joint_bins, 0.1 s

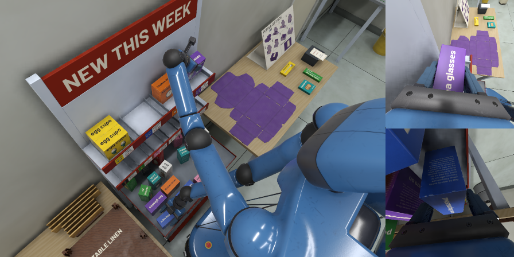R joints -51 22 40 32 -35 -53, 367 251 755, 7 57 -82, -99 12 0, 79. L joints -28 71 48 35 -88 123, 680 -249 1330, 12 -71 -70, -98 0 -17, 60. Torso joints 777. Base. Camera 191 387 2160, 28 -40 -87, -74 -67 7

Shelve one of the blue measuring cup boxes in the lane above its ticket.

128 128 127 129 129 127 154 128 126 129 128 128 128 154 128 128 128 128
